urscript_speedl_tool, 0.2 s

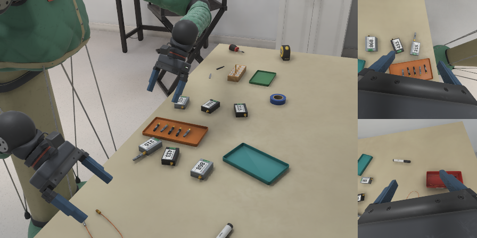R -204 547 590, 72 66 -21, -27 -2 -96, 110. L -82 584 1107, -40 83 -39, -71 -1 71, 110. Camera 767, -3 53 85, 100 5 0

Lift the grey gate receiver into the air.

speedl(in_tool([0.000, 0.000, 0.000, 0.00, 0.00, 0.00]), a=5) # right
rq_move(0) # right
speedl(in_tool([-0.041, -0.007, 0.012, 0.05, -0.30, -0.08]), a=5) # left
rq_move(0) # left
